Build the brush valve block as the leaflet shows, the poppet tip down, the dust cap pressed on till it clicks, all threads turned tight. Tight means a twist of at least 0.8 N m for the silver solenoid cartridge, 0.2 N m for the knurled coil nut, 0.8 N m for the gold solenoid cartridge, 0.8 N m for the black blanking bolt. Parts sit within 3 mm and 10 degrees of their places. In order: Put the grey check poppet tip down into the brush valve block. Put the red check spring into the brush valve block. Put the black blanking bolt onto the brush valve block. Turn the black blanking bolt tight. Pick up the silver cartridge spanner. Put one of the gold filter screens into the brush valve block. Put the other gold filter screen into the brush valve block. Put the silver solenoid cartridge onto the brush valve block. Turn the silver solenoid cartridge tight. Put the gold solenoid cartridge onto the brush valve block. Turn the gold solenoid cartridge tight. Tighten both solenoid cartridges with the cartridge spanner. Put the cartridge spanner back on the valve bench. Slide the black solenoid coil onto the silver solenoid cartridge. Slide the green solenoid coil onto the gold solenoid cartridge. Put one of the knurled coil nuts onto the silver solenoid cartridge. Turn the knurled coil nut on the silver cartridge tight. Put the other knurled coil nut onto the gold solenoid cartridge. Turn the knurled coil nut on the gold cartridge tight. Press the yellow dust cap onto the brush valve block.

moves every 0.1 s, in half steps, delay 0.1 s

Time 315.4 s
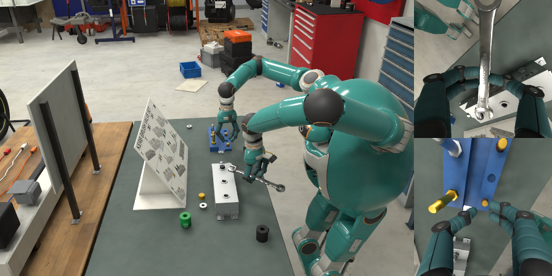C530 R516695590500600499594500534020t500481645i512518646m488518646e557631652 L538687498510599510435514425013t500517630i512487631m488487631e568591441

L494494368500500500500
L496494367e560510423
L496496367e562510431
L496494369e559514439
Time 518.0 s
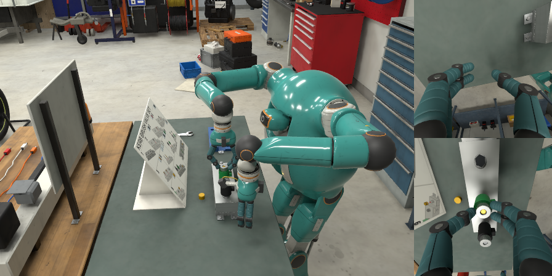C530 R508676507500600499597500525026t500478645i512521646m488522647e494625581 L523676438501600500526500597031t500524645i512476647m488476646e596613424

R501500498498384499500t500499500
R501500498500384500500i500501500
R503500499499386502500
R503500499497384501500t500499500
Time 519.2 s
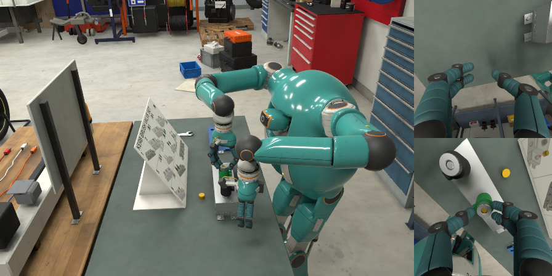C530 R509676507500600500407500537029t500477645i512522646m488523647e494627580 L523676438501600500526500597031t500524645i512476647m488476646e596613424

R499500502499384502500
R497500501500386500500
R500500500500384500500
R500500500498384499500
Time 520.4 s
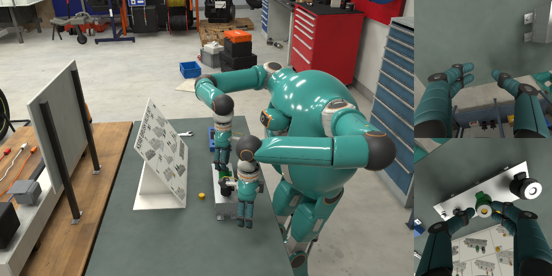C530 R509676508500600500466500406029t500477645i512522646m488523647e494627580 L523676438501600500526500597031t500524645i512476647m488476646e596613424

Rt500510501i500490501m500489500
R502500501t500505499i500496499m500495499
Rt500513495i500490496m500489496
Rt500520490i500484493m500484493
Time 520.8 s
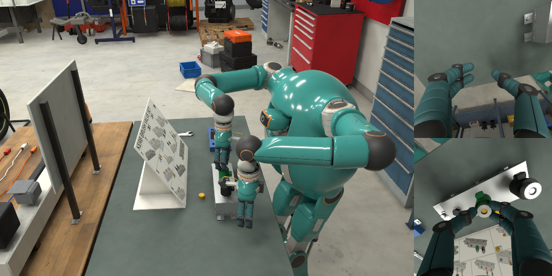C530 R509675508499600500466500406020t500481646i512519647m488519647e494627580 L523676438501600500526500597031t500524645i512476647m488476646e596613424

Rt500521490i500483493m500482493
R500500500500504500500t500522490i500482493m500481493
R500500500500524500500
R503500499500548500500
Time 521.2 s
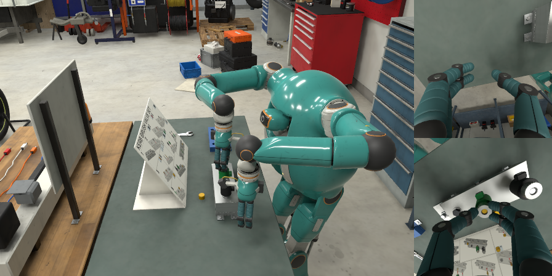C530 R509676508499600500465500406017t500483645i512517646m488517646e494627580 L523676438501600500526500597031t500524645i512476647m488476646e596613424

R503498499500578500500
R503500499501602498500
R501500498501614498500
R500500500503618499500t500519491i500485494m500482493e503504497
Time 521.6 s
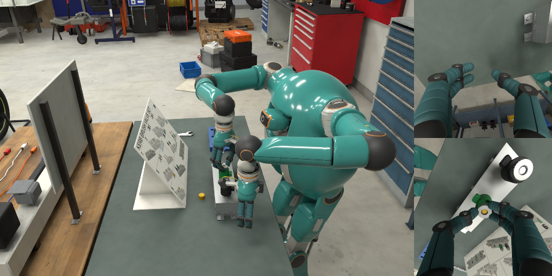C530 R509676507500600500421500438017t500484645i512517646m488518646e494627580 L523676438501600500526500597031t500524645i512476647m488476646e596613424

R500500500503618499500t500521490i500483494m500480492
R500500500501616498500
R500500500500618500500
R500500500502618501500i500483493
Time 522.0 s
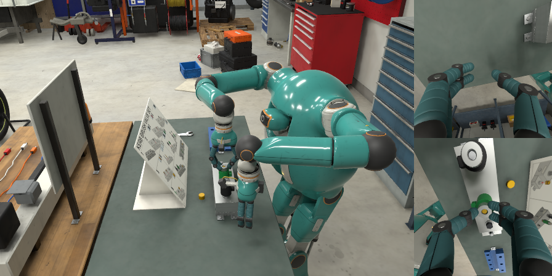C530 R509676507500600500405500532017t500483645i512517646m488517646e494627580 L523676438501600500526500597031t500524645i512476647m488476646e596613424

R500500500503616499500
R499500502501616498500
R499500502501616498500
R499500502501616498500
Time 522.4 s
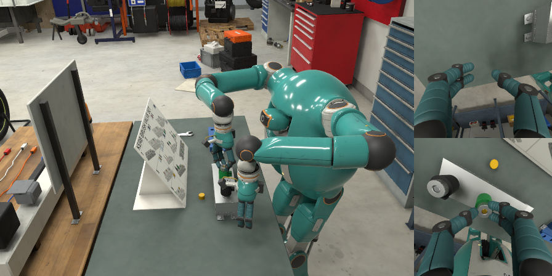C530 R509676507500600500464500593017t500483645i512516646m488517646e494626580 L523676438501600500526500597031t500524645i512476647m488476646e596613424

R499500502500618500500e497504501
R501500503502618501500
R501500503503618499500
R501500503501618498500
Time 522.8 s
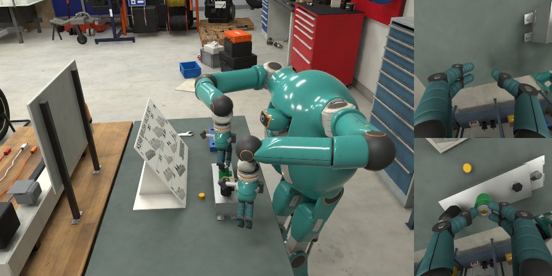C530 R508676507500600500549500587017t500483645i512516646m488517646e494626580 L523676438501600500526500597031t500524645i512476647m488476646e596613424

R501500503500616500500
R501500503500616500500
R501500503501616498500
R501500503501612498500
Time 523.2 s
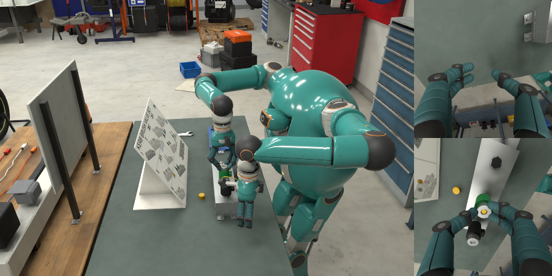C530 R508676507500600499596500529016t500483645i512516646m488517646e494625581 L523676438501600500526500597031t500524645i512476647m488476646e596613424

R502500501503594499500i500485494m500481492
R502500501500570500500
R501500498500548500500e500506500
R501500498500534500500i500487495
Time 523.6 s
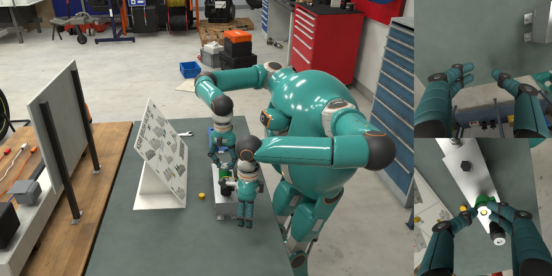C530 R508676508500600499592500461016t500483645i512514645m488517646e494624581 L523676438501600500526500597031t500524645i512476647m488476646e596613424

R501498498500518500500
hold
hold
Rt500517493i500490497m500484494
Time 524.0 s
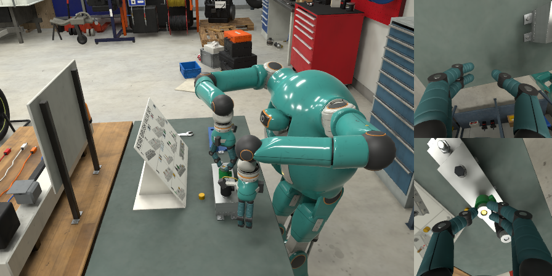C530 R508676508500600499585500448016t500483645i512515646m488518646e494625581 L523676438501600500526500597031t500524645i512476647m488476646e596613424

Rt500506498i500497499m500495498
Rt500499500i500501500m500501500
Rt500498500i500502500m500502500
Rt500497500i500503500m500503500
Rt500497500i500504500m500504500
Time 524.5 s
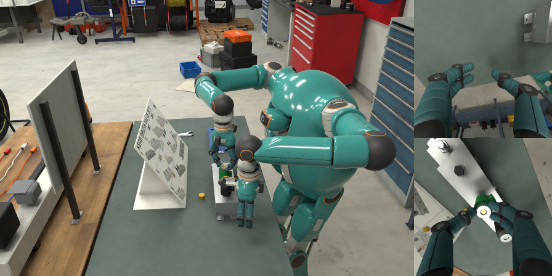C530 R508676507500600499585500448022t500479645i512517646m488520646e494625581 L523676438501600500526500597031t500524645i512476647m488476646e596613424

Rt500496500i500507500m500504500
Ri500505500
hold
Ri500502500
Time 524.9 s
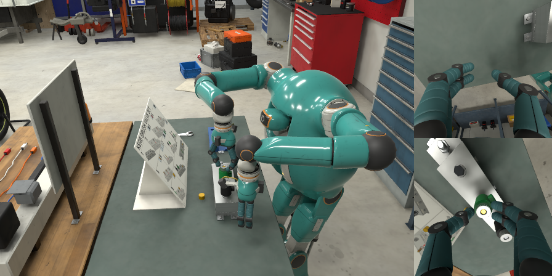C530 R508676508500600499585500448031t500475645i512523646m488524647e494625581 L523676438501600500526500597031t500524645i512476647m488476646e596613424

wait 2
R498476499i500499500m500499500
R494454498500496500500
R484456497500468500500
R475474494500436500500
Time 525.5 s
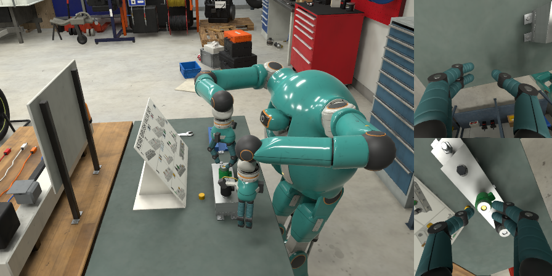C530 R507670507499600499587500451031t500475645i512523646m488523646e494621581 L523676438501600500526500597031t500524645i512476647m488476646e596613424

R465494491500412500500
R459506489500400500500
R457514489499394502500
R457524489497392501500
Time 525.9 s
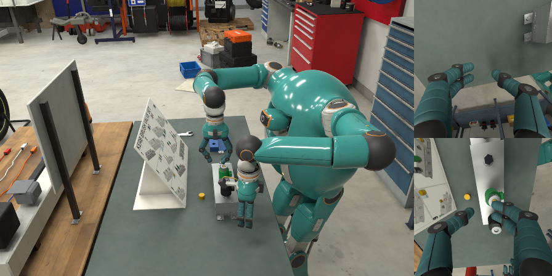C530 R501668506501600500600499506031t500475645i512523646m488523646e495622580 L523676438501600500526500597031t500524645i512476647m488476646e596613424

R461548490497398501500
R461574490499404502500
R465592491499414502500
R471596491497426501500
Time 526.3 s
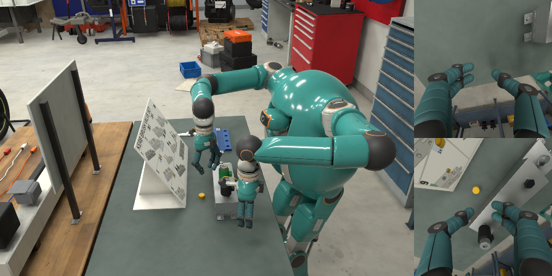C530 R492678504501600500568500574030t500475645i512523646m488523646e495627578 L523676438501600500526500597031t500524645i512476647m488476646e596613424

R478580495497446501500
R484558497499464502500
R492530498499482502500
hold
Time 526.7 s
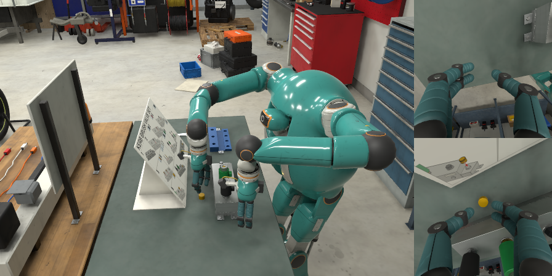C530 R487696502501600500531500595030t500475645i512523646m488523646e496636577 L523676438501600500526500597031t500524645i512476647m488476646e596613424

hold
hold
R500516500
R502532501
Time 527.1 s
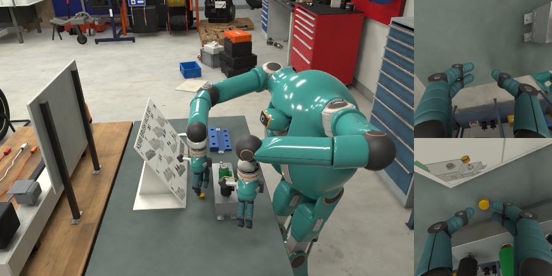C530 R487697502500600500529500596030t500475645i512523646m488523646e496637577 L523676438501600500526500597031t500524645i512476647m488476646e596613424

R502538501
R500532500
R501516498
hold
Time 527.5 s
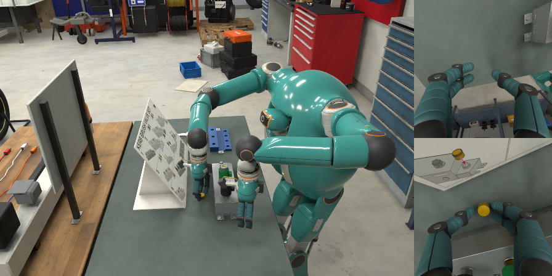C530 R487704502500600500529500596030t500475645i512523646m488523646e496641576 L523676438501600500526500597031t500524645i512476647m488476646e596613424

R500500500
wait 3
Rt500505500i500496500m500495500
hold
Rt500505500m500495500
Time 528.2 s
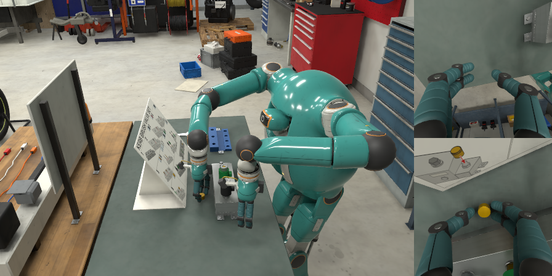C530 R487705502500600500529500596026t500478645i512521646m488521647e496641576 L523676438501600500526500597031t500524645i512476647m488476646e596613424

Rt500505500i500496500m500495500
Rt500505500m500495500
Rt500505500i500496500m500495500
Rt500499500i500496501m500500499
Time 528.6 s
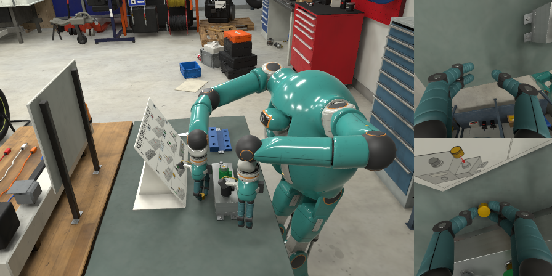C530 R487704502500600500529500596017t500483646i512517646m488516647e496641576 L523676438501600500526500597031t500524645i512476647m488476646e596613424

hold
Rt500506498i500498499m500495498
Rt500512496i500496498m500492498
Rt500512496i500496497m500492498
Ri500495498m500492498
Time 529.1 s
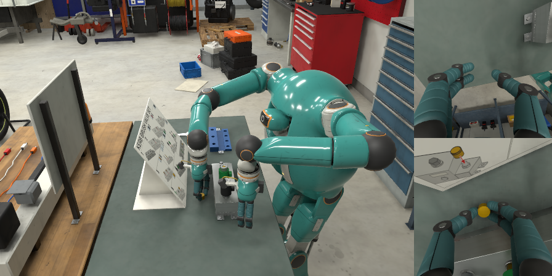C530 R487705502500600500529500596014t500484645i512516647m488516646e496641576 L523676438501600500526500597031t500524645i512476647m488476646e596613424

Rt500509497m500491497
Rt500508497
hold
hold
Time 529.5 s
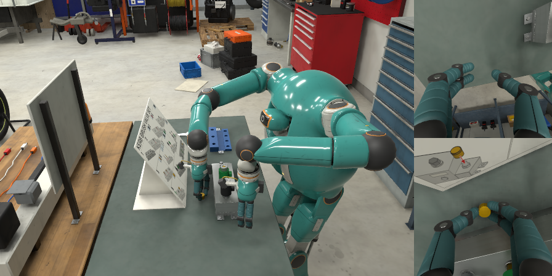C530 R487705502500600500529500596014t500485645i512516646m488516647e496641576 L523676438501600500526500597031t500524645i512476647m488476646e596613424

R502478501
R501456503
R502444507500492500500
R507446517500478500500
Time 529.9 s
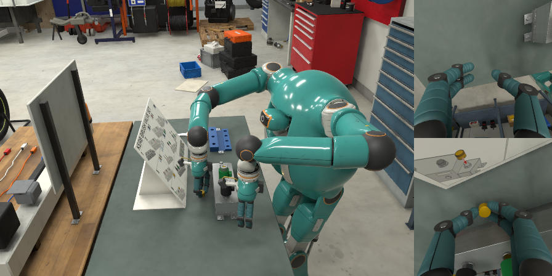C530 R487698502500600500528500596014t500485645i512516646m488516647e495637577 L523676438501600500526500597031t500524645i512476647m488476646e596613424

R519446540500448500500
R531448562500418500500
R538454579500400500500t500509497i500494498m500490497
R540462586500392500500t500510496i500493497m500489496
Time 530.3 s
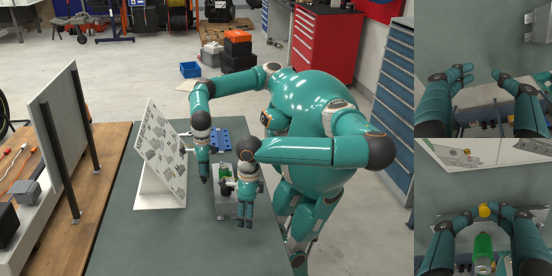C530 R491688510500600499492500600014t500485645i512516646m488516647e492632586 L523676438501600500526500597031t500524645i512476647m488476646e596613424

R540478586500388500500t500511495i500492497m500488496
R540492586500386500500t500512495i500492497
R540508584501386498500
R539518582503392499500
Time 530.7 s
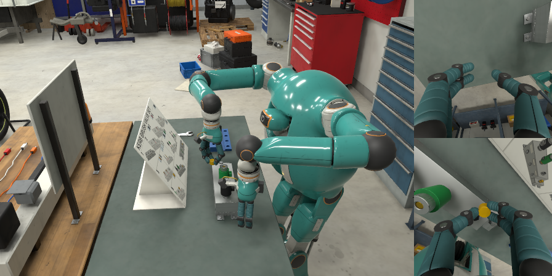C530 R500683529499600499421500561013t500485645i512515646m488515646e487630603 L523676438501600500526500597031t500524645i512476647m488476646e596613424

R533526567502412501500
R523528547500438500500
R511518525501468498500
R504506508
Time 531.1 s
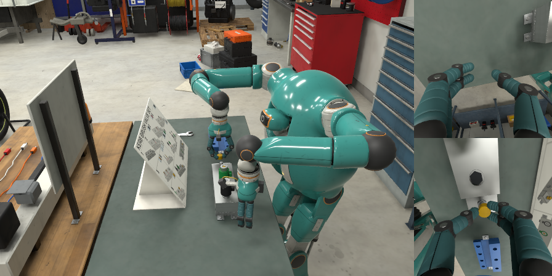C530 R507687543499600499400499500013t500485645i512515646m488515646e486633616 L523676438501600500526500597031t500524645i512476647m488476646e596613424

R501500498501498498500
hold
hold
R501512498504500501500t500514494i500490497m500486495
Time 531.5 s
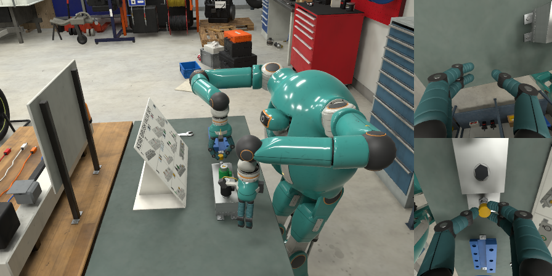C530 R507688544500600500400500495013t500485645i512515646m488515646e486634616 L523676438501600500526500597031t500524645i512476647m488476646e596613424

R501524496506500500500t500521490i500485494m500480492
R501524496t500522489i500484493m500480491
R500518500t500523489m500480491
R500516500
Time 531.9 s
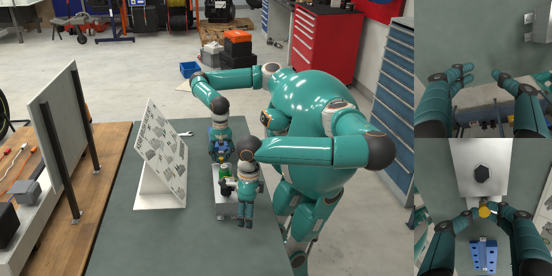C530 R507692544501600502400501495012t500485645i512514646m488514646e486635614 L523676438501600500526500597031t500524645i512476647m488476646e596613424

R502516501
R500510500t500520490i500487495m500482492
Rt500516493i500490497m500485494
hold
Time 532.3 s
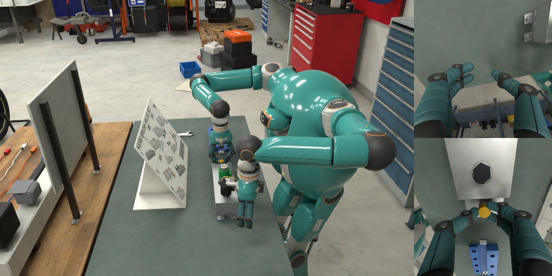C530 R507695544501600502400501495012t500485645i512514645m488514646e486637614 L523676438501600500526500597031t500524645i512476647m488476646e596613424

hold
R500504500
R500508500
R500510500
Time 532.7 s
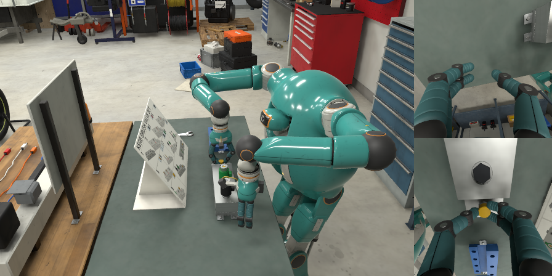C530 R507695544501600502400501495012t500485645i512514646m488514646e486637614 L523676438501600500526500597031t500524645i512476647m488476646e596613424

R500514500t500518492i500488495m500483493
R500516500t500520490i500486494m500481491
R500516500t500523489i500485494m500480491
R500516500i500486495
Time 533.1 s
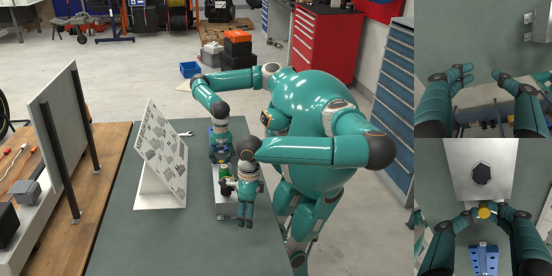C530 R507696544500600502400500495012t500485645i512513645m488514646e487638614 L524676438501600500526500597031t500524645i512476647m488476646e596613424

hold
Rt500523488i500486494m500482493
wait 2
R500508500
R500502500
R500498500
R500496500
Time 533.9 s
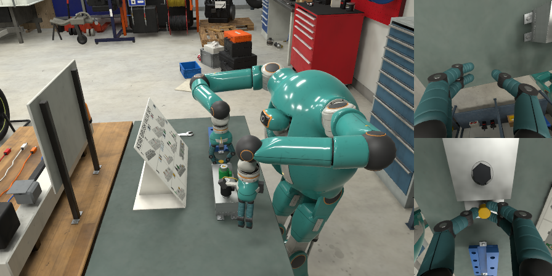C530 R507696544500600502400501495011t500485645i512513645m488514646e486638614 L523677438501600500526500597031t500524645i512476647m488476646e596613424

R500496500
R498494499t500518492i500489496m500485494
Ri500488495
Rt500521490i500486494m500483493
Rt500524488i500484493m500481492
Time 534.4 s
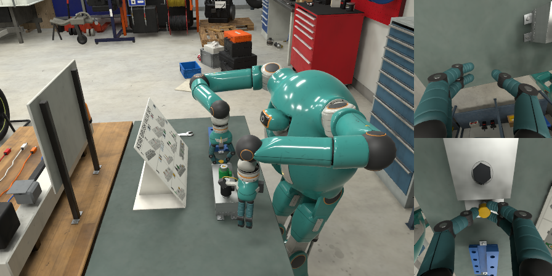C530 R507695544501600502400501495012t500485645i512514645m488514646e486638614 L523676438501600500526500597031t500524645i512476647m488476646e596613424

hold
Rt500518492i500488495m500486494
Rt500506498i500496499m500495499
Rt500499500i500501500m500501500
Rt500498500i500502500m500502500
Rt500498499i500503499m500503499
Rt500497499i500504499m500504499
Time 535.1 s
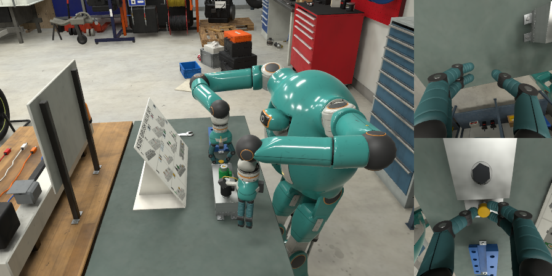C530 R507695544500600502400500495017t500482646i512516646m488516647e486637614 L523676438501600500526500597031t500524645i512476647m488476646e596613424

Rt500496500i500505501m500505500
hold
hold
hold
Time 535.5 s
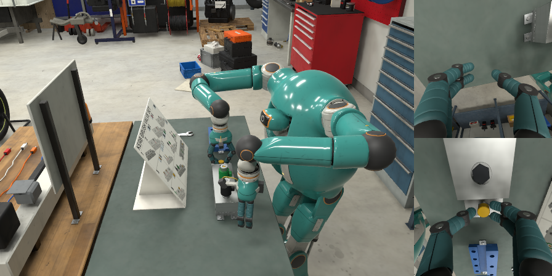C530 R507695544500600502400501495026t500478645i512521646m488521646e486637614 L523676438501600500526500597031t500524645i512476647m488476646e596613424

Ri500501500
R502496501
R499474502
R497450503
R489432515
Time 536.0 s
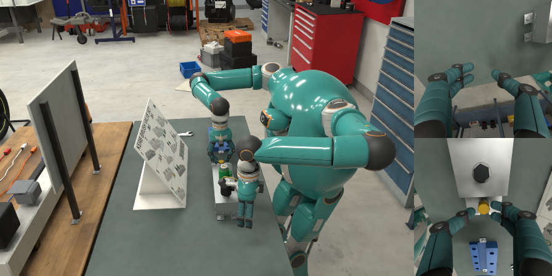C530 R507689544500600502400501495027t500478646i512521646m488521646e486634615 L523676438501600500526500597031t500524645i512476647m488476646e596613424

R478422529
R467414538
R463410543
R470428537
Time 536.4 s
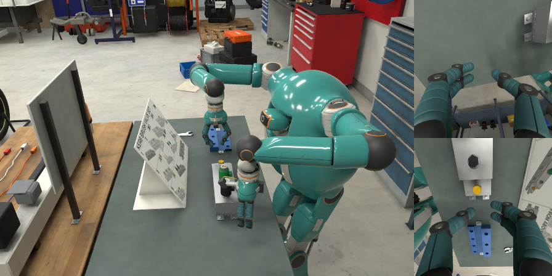C530 R501671552500600502400501495027t500478646i512521646m488521646e487624623 L523676438501600500526500597031t500524645i512476647m488476646e596613424

R477450526e509460526
R488474513e506470514
R497492503
R500500500
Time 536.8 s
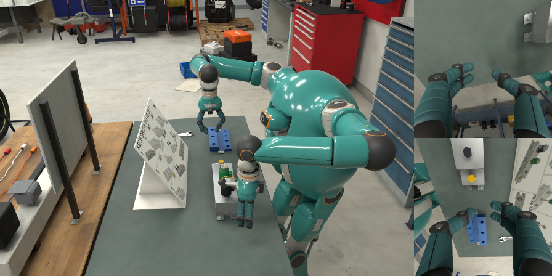C530 R498664555501600502400501495027t500478646i512521646m488521646e488618627 L523676438501600500526500597031t500524645i512476647m488476646e596613424

hold
hold
hold
hold
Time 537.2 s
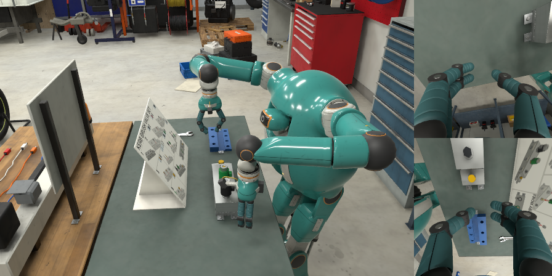C530 R498664555501600502400501495027t500478646i512521646m488521646e488618627 L523676438501600500526500597031t500524645i512476647m488476646e596613424

hold
hold
hold
